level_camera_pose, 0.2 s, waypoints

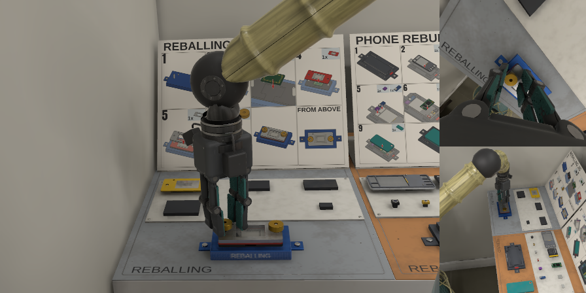R -9 435 770, 0 100 0, 89 0 45, 29. Camera 487, -2 37 93, 100 4 0
R498609442500600500589500545029

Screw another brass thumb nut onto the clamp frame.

R496609447500600500589499545037
